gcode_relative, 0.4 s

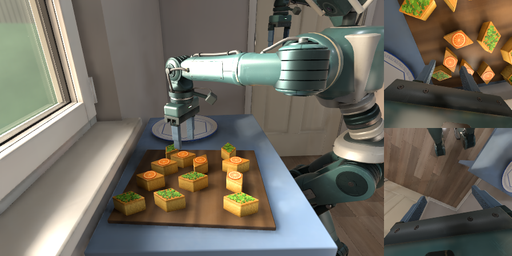R 336 -105 1068, 0 0 -100, 0 100 0, 110. L 223 552 854, 1 0 -100, -32 95 0, 59. Base. Camera -277 930 1163, 71 -58 -40, -65 -76 -5

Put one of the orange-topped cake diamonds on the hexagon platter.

T2 G91 G1 X-0.8 Y9.5 Z-1.0 A0.2 B0.4 C0.5 S59.5
